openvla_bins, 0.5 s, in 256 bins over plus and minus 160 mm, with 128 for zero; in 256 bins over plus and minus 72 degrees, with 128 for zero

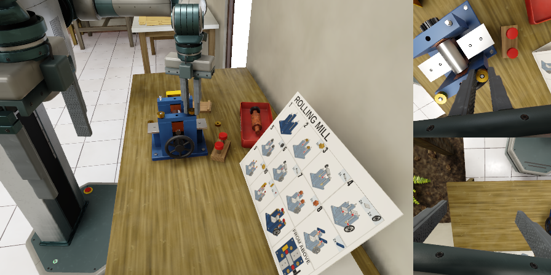R -219 29 425, 0 78 62, 2 -62 78, 128. L -44 -86 824, 1 78 62, 97 15 -19, 22. Base. Camera 1424, 0 -79 -62

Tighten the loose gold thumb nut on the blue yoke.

128 128 128 128 128 128 255 128 129 129 128 212 194 32 128 128 128
